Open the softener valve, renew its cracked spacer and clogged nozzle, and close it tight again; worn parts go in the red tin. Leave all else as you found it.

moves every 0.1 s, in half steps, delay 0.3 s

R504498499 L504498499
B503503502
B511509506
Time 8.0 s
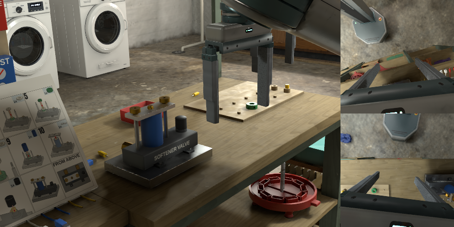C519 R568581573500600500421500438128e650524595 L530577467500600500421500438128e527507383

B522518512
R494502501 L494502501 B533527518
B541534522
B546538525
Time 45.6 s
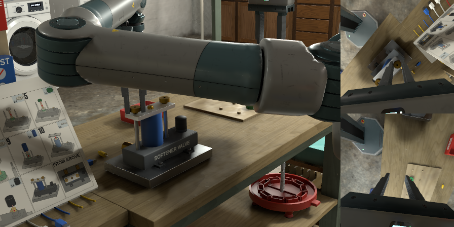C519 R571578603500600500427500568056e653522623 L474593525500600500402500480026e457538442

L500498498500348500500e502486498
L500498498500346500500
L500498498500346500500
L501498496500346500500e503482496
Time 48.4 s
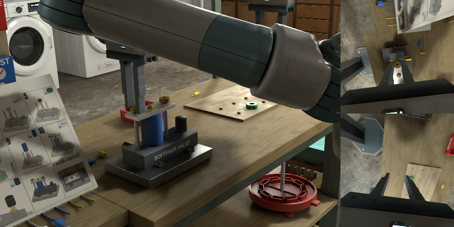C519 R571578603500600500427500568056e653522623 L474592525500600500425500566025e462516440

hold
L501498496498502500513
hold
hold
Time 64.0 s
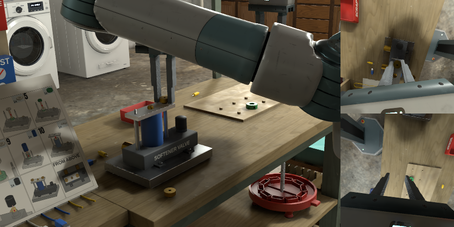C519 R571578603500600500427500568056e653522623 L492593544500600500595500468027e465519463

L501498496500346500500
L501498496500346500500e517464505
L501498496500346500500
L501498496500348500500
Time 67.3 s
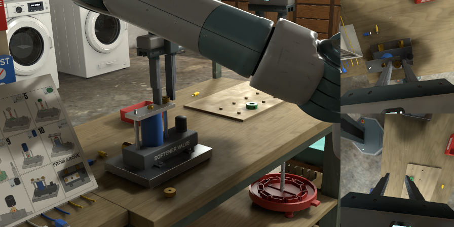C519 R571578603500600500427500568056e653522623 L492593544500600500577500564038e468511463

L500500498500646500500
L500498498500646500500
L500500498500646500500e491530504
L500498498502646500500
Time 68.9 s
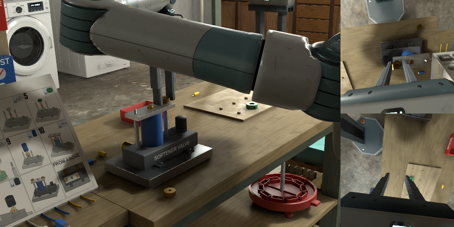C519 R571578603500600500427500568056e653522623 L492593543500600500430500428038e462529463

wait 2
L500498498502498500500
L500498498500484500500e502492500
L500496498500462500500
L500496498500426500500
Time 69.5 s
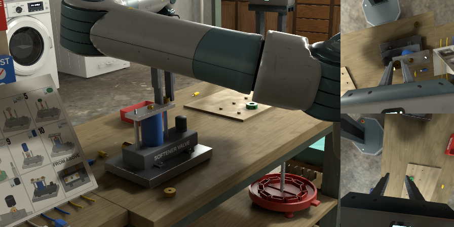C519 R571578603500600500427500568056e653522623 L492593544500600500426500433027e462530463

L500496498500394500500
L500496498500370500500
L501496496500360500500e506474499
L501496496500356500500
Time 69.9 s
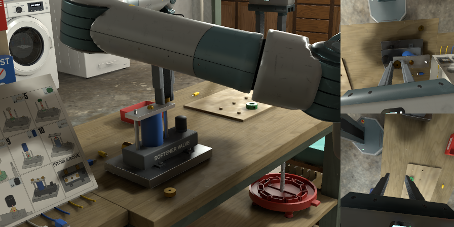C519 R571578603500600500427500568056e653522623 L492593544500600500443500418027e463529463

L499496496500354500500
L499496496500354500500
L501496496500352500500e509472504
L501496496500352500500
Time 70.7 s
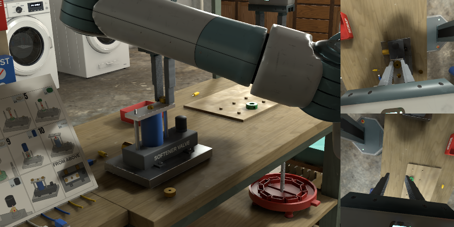C519 R571578603500600500427500568056e653522623 L492593544500600500580501440027e465521463

L501498496500352498500e513470505
L501498496500352498500
L501498496500352498500
L501498496500354498500
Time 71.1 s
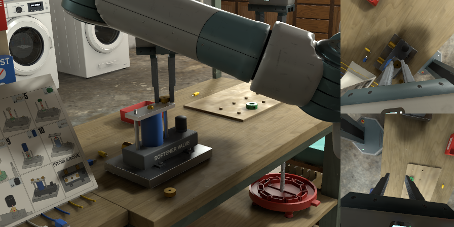C519 R571578603500600500427500568056e653522623 L492593544499600500599501514027e466516463

L501498496500354498500e517466505
L501498496500354498500
L501498496500352500500
L501498496500352500500
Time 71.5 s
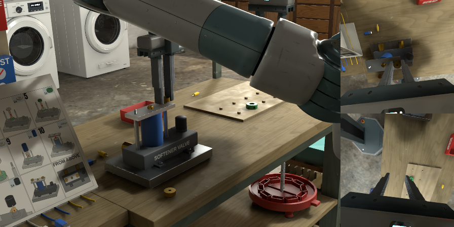C519 R571578603500600500427500568056e653522623 L492593544500600500560500580027e468511463

L501498496500354500500
L501498496500354500500e527458509
L501498496500360500500
L501498496500396500500
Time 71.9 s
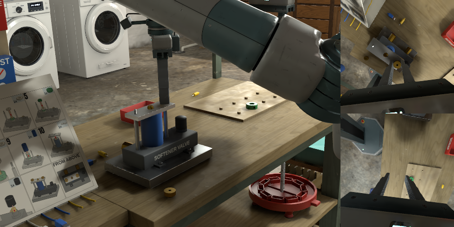C519 R571578603500600500427500568056e653522623 L492593544500600500485500599027e471505463

hold
L500498498500474500500
hold
hold
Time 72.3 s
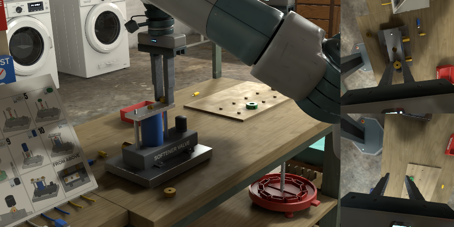C519 R571578603500600500427500568056e653522623 L492593544500600500426500567027e475498464

hold
L500498498500500500511
hold
hold
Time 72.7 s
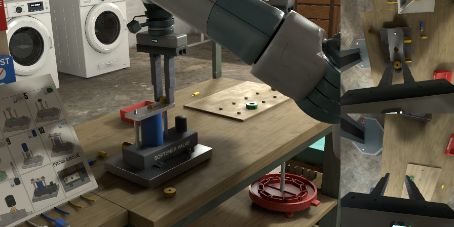C519 R571578603500600500427500568056e653522623 L492593544500600500422500562027e476497464

hold
L501498496500508500500
L501498496500544500500
L501498496500586500500
L501498496500620500500
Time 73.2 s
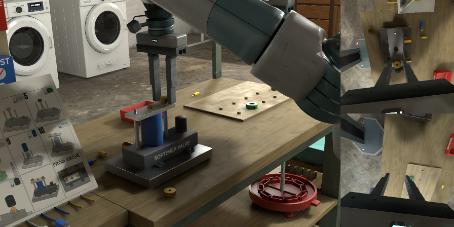C519 R571578603500600500427500568056e653522623 L492593544500600500422500562038e476497464

L501500496500636500500
L501498496500642500500e476542499
L501500496500646500500
L500498498500646500500
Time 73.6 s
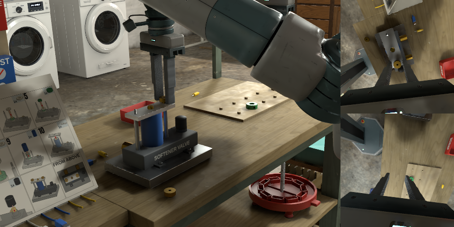C519 R571578603500600500427500568056e653522623 L492593544500600500448500585038e474501463

L500500498502646500500
L500500498502646500500e484540501
L500498498502646500500
L501498496500646500500
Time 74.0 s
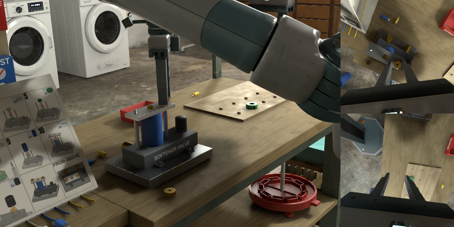C519 R571578603500600500427500568056e653522623 L492593543500600499522501598038e470507463

L501498496500646500500
L501500496500646500500e487536504
L500498498500646500500
L500498498500646500500
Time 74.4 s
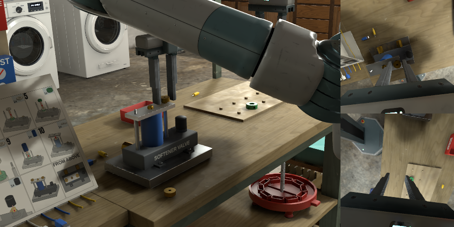C519 R571578603500600500427500568056e653522623 L492593544500600500584500554038e468513463

L500498498500646500500
L500500498500646500500e489530502
L498500498502646500500
L501500496500646500500
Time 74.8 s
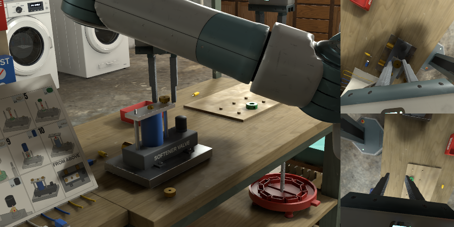C519 R571578603500600500427500568056e653522623 L492593544500600499598500478038e466518463

L501498496500646500500
L501498496500646500500e493528503
L500498498500646500500
L500498498500648500500
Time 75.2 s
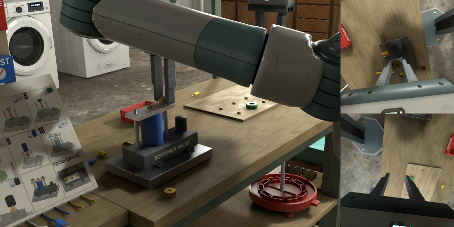C519 R571578603500600500427500568056e653522623 L492593544500600500554500416038e464522463

L502498498500648500500
L500498498500646500500e497524507
L501500496500646500500
L500498498502646500500
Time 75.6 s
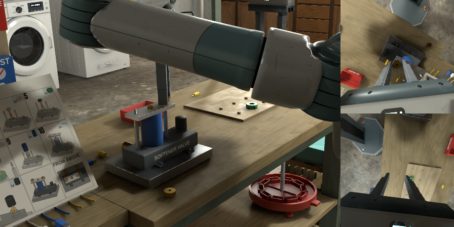C519 R571578603500600500427500568056e653522623 L492593543500600500479500402038e463527463

L501498496502640500500
L500498498500604500500e499514506
hold
hold
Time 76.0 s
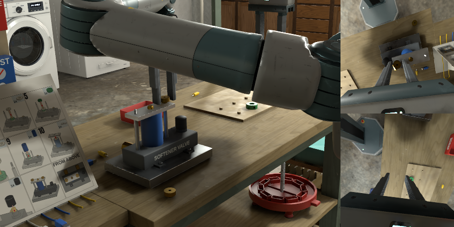C519 R571578603500600500427500568056e653522623 L492593544500600500416500446038e462530463

L502498498500508500462
hold
hold
hold
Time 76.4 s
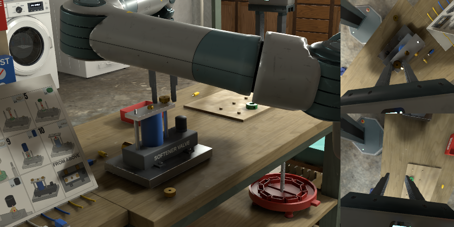C519 R571578603500600500427500568056e653522623 L492593544501600500401501488038e462532464

L501498496502498500500
L501498496502484500500
L501498496500462500500
L501498496500424500500
L501498496500390500500
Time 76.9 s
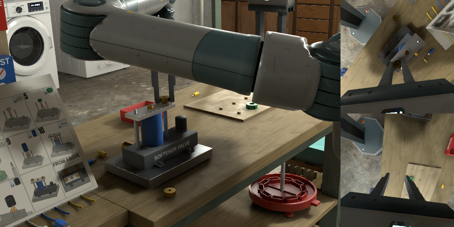C519 R571578603500600500427500568056e653522623 L492593544501600500401501489027e462532464

L501498496500366500500e506476501
L501498496500354500500
L501498496500348500500
L501498496500346500500
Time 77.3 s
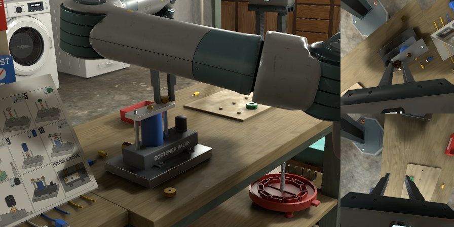C519 R571578603500600500427500568056e653522623 L492593544500600500409501458027e462531463

L501498496500346500500e507476503
L501498496500346500500
L501498496500346500500
L501498496500346498500e508474501
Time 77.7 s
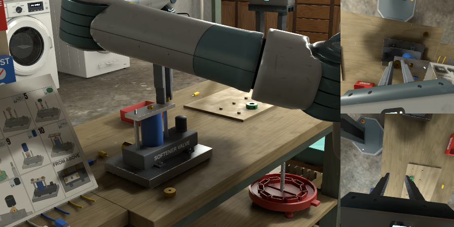C519 R571578603500600500427500568056e653522623 L492593544500600501466500406027e463527463

L501498496500348498500
L501498496500348498500
L501498496500346498500e511470504
L501498496500346498500
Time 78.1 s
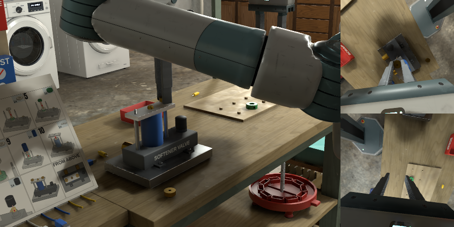C519 R571578603500600500427500568056e653522623 L492593544499600500546501411027e464523463

L501498496500346498500
L501498496500346498500
L501498496498346498500e513468505
L501498496500346498500
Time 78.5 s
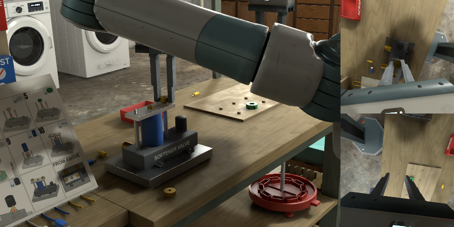C519 R571578603500600500427500568056e653522623 L492593544499600500596501473027e466518462

L501498496500346498500
L501498496500346500500
L501498496500346500500e519464506
L501498496500346500500
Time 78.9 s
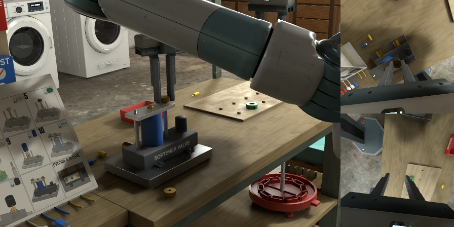C519 R571578603500600500427500568056e653522623 L492593544500600500585500552027e468513463

L501498496500348498500
L501498496500348498500e525458509
L501498496500348498500
L501498496500354500500
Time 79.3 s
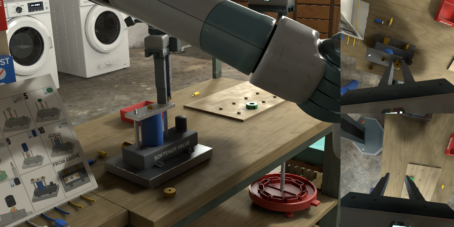C519 R571578603500600500427500568056e653522623 L492593544500600500519500598027e470507463

L501498496500392500500
L501498496500436500500
hold
hold
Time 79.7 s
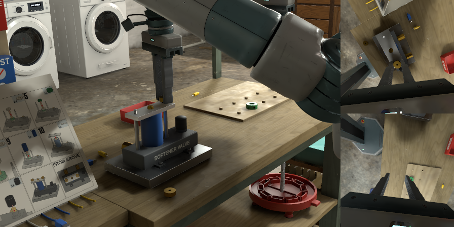C519 R571578603500600500427500568056e653522623 L492593544500600500442500582027e474500463

hold
hold
L501498496500500500511
hold
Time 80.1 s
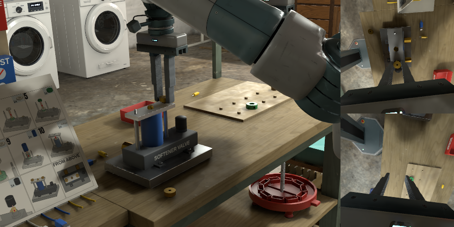C519 R571578603500600500427500568056e653522623 L492593544500600500422500563027e476497464

L500498498
hold
L500498498500506500500
L500498498500544500500
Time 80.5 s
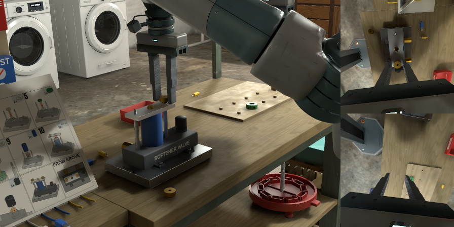C519 R571578603500600500427500568056e653522623 L492593543500600500422500562038e476497464

L500498498500586500500
L501500496500620500500
L501500496500636500500
L499500496500644500500
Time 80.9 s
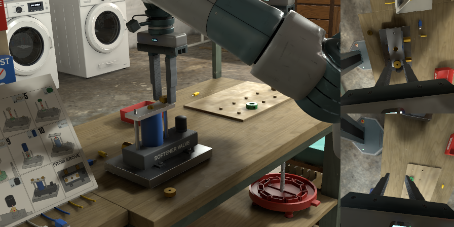C519 R571578603500600500427500568056e653522623 L492592544500600500429500570038e476498464

L501498496500646500500e480542500
L500498498500646500500
L500498498502646500500
L500500498502646500500
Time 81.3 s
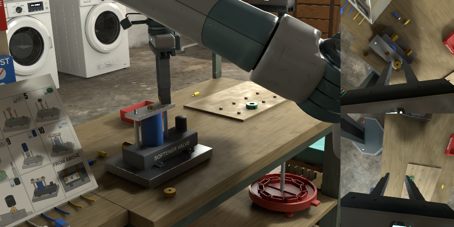C519 R571578603500600500427500568056e653522623 L492593543500600499492501600038e472504463

L500498498502646500500e484538501
L501500496500646500500
L501498496500646500500
L500500498500646500500
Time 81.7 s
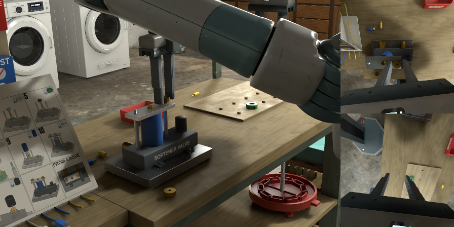C519 R571578603500600500427500568056e653522623 L492593544500600500565500576038e469511463

L500498498500646500500e489532504
L500498498502646500500
L501498496502646500500
L501500496500646500500
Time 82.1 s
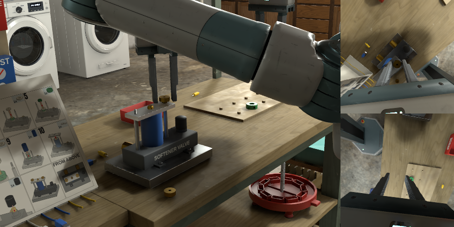C519 R571578603500600500427500568056e653522623 L492593544500600499600500508038e466516463

L500498498500646500500e491532504
L500500498500646500500
L500498498500646500500
L500500498500646500500e493526503
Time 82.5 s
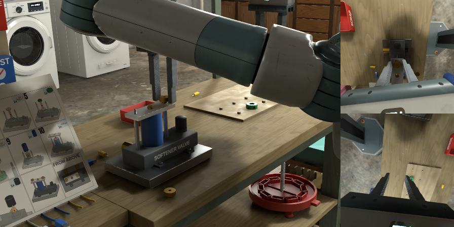C519 R571578603500600500427500568056e653522623 L492593543500600500576500435038e465521462

L501498496500646500500
L501498496500646500500
L500498498500646500500
L500498498502648500500e497526507
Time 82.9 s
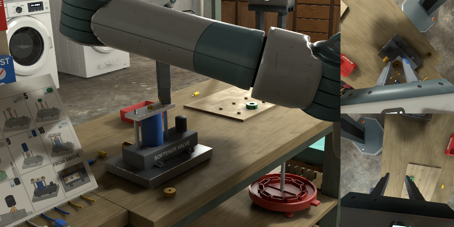C519 R571578603500600500427500568056e653522623 L492593544500600500508500400038e463525463

L500500498502648500500
L500498498502646500500
L501498496500638502500e499518508
L501498496500602502500
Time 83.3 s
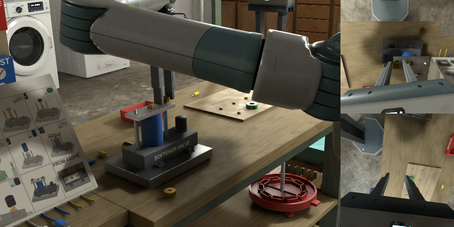C519 R571578603500600500427500568056e653522623 L492593544500600500435500424038e462529463

L500498498500560502500
L502498498500526500500
L502498498500510500462
hold
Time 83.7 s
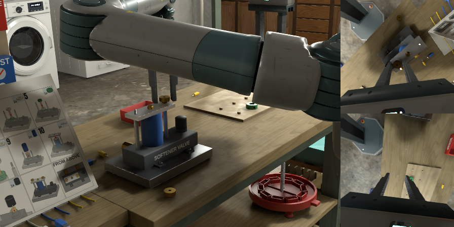C519 R571578603500600500427500568056e653522623 L492593544500600500402500482038e462532463

hold
hold
L501498496500496500500
L501498496500482500500
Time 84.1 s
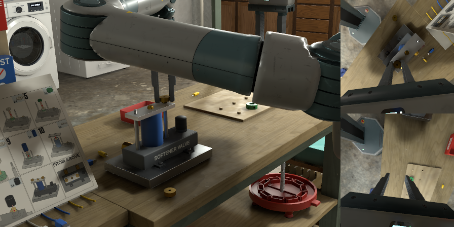C519 R571578603500600500427500568056e653522623 L492593544500600500401500489027e462532464

L501498496500462500500
L501498496500426500500
L501498496500390500500e504484501
L501498496500366500500
L501498496500354500500
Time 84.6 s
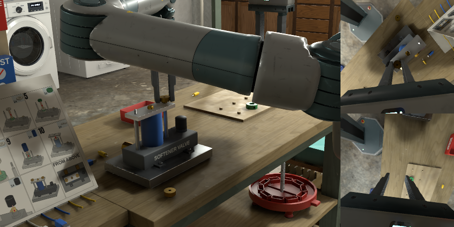C519 R571578603500600500427500568056e653522623 L492593544500600500402500478027e462532464

L501498496500348500500e506476501
L501498496500346500500
L501498496500346500500
L501498496500346500500e508474501
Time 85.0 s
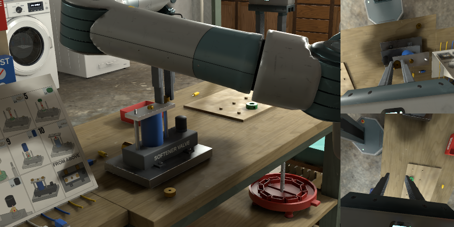C519 R571578603500600500427500568056e653522623 L492593544500600500439500421027e462529463

L501498496500346500500
L501498496500346500500
L501498496500346500500e508474501
L501498496500348500500
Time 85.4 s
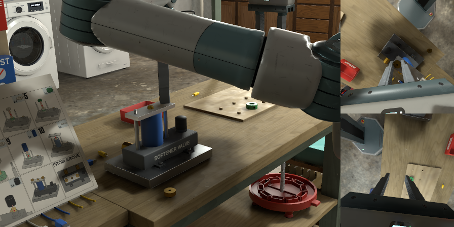C519 R571578603500600500427500568056e653522623 L492592544500600500517500401027e463525463

L501498496500348500500
L501498496500346500500e510470500
L501498496500346500500
L501498496500346500500
